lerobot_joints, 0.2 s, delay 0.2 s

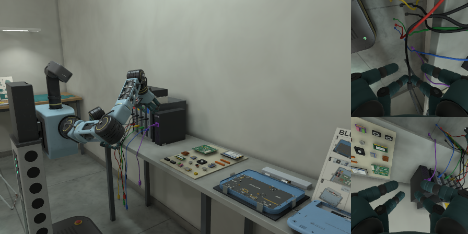R joints 140 80 -96 110 107 -96 -75, 434 -336 1015, 49 18 -85, -34 94 0, 36, tips 19 -26 111, 19 26 111, -19 18 131, -19 -18 131. L joints 54 6 -65 125 43 -110 -98, 334 -86 776, 33 -31 -90, 92 -14 38, 37, tips 19 27 111, 19 -26 111, -19 -8 128, -19 9 128. Torso joints 472. Base. Camera -317 -1495 1324, 60 77 -24, 79 -62 -1
{"right_j1.pos": 139.7, "right_j2.pos": 80.2, "right_j3.pos": -96.3, "right_j4.pos": 110.3, "right_j5.pos": 106.6, "right_j6.pos": -95.6, "right_j7.pos": -75.3, "right_grip.pos": 33, "right_thumb_x.pos": 18.6, "right_thumb_y.pos": -26.2, "right_thumb_z.pos": 110.6, "right_index_x.pos": 18.6, "right_index_y.pos": 26.4, "right_index_z.pos": 110.7, "right_middle_x.pos": -18.6, "right_middle_y.pos": 18.2, "right_middle_z.pos": 131.2, "right_ring_x.pos": -18.6, "right_ring_y.pos": -18.0, "right_ring_z.pos": 130.8, "left_j1.pos": 54.1, "left_j2.pos": 5.5, "left_j3.pos": -65.4, "left_j4.pos": 125.3, "left_j5.pos": 43.0, "left_j6.pos": -109.6, "left_j7.pos": -98.1, "left_grip.pos": 33, "left_thumb_x.pos": 18.6, "left_thumb_y.pos": 26.6, "left_thumb_z.pos": 111.1, "left_index_x.pos": 18.6, "left_index_y.pos": -26.3, "left_index_z.pos": 110.9, "left_middle_x.pos": -18.6, "left_middle_y.pos": -8.1, "left_middle_z.pos": 128.4, "left_ring_x.pos": -18.6, "left_ring_y.pos": 8.9, "left_ring_z.pos": 128.2, "t1.pos": 472.3, "forward.pos": 0.0, "left.pos": 0.0, "turn_left.pos": 0.0}

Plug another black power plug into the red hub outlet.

{"right_j1.pos": 139.7, "right_j2.pos": 80.3, "right_j3.pos": -96.3, "right_j4.pos": 110.3, "right_j5.pos": 106.6, "right_j6.pos": -95.6, "right_j7.pos": -75.3, "right_grip.pos": 33, "right_thumb_x.pos": 18.5, "right_thumb_y.pos": -26.3, "right_thumb_z.pos": 110.6, "right_index_x.pos": 18.6, "right_index_y.pos": 26.6, "right_index_z.pos": 110.8, "right_middle_x.pos": -18.6, "right_middle_y.pos": 18.6, "right_middle_z.pos": 130.6, "right_ring_x.pos": -18.6, "right_ring_y.pos": -18.6, "right_ring_z.pos": 130.5, "left_j1.pos": 76.3, "left_j2.pos": 5.2, "left_j3.pos": -56.7, "left_j4.pos": 114.3, "left_j5.pos": 78.4, "left_j6.pos": -115.6, "left_j7.pos": -70.9, "left_grip.pos": 33, "left_thumb_x.pos": 18.6, "left_thumb_y.pos": 26.7, "left_thumb_z.pos": 111.2, "left_index_x.pos": 18.6, "left_index_y.pos": -26.8, "left_index_z.pos": 111.4, "left_middle_x.pos": -18.6, "left_middle_y.pos": 10.5, "left_middle_z.pos": 117.7, "left_ring_x.pos": -18.6, "left_ring_y.pos": -9.7, "left_ring_z.pos": 117.5, "t1.pos": 472.6, "forward.pos": 0.0, "left.pos": 0.0, "turn_left.pos": 0.0}
